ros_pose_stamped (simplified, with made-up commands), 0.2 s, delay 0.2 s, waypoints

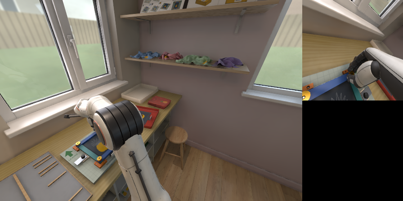R 744 -54 865, 0 0 -100, 84 -54 0, 13, tips 24 50 176, 34 79 177, 9 88 179, -14 61 79, -31 59 72. Base. Camera 9 95 1452, 64 -59 -49, -68 -73 0
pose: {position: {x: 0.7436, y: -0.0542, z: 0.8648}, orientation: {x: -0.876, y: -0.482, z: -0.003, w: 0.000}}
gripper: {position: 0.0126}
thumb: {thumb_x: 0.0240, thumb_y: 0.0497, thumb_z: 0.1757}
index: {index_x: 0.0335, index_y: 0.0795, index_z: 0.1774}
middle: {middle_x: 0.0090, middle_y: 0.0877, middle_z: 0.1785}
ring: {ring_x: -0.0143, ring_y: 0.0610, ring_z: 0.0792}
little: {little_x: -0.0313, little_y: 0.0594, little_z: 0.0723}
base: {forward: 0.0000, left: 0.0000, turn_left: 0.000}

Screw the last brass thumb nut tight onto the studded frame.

pose: {position: {x: 0.7431, y: -0.0545, z: 0.8645}, orientation: {x: -0.933, y: -0.359, z: 0.003, w: -0.001}}
gripper: {position: 0.0006}
thumb: {thumb_x: 0.0260, thumb_y: 0.0657, thumb_z: 0.1707}
index: {index_x: 0.0320, index_y: 0.0737, index_z: 0.1753}
middle: {middle_x: 0.0081, middle_y: 0.0727, middle_z: 0.1725}
ring: {ring_x: -0.0145, ring_y: 0.0614, ring_z: 0.0788}
little: {little_x: -0.0302, little_y: 0.0585, little_z: 0.0728}
base: {forward: 0.0003, left: -0.0005, turn_left: 0.000}
